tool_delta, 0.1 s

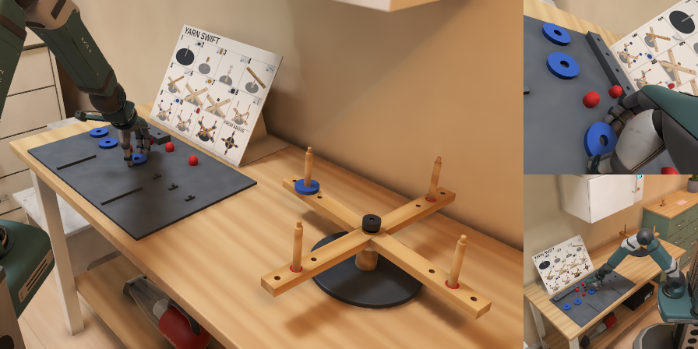R -314 632 1203, 0 100 0, 29 0 96, 47, tips 15 13 125, 24 77 126, 7 74 126. Base. Camera 655, 1 49 87, 100 -1 0

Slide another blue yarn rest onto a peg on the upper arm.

R500499501500500500483t500509499i500496499m500497498 B500500500
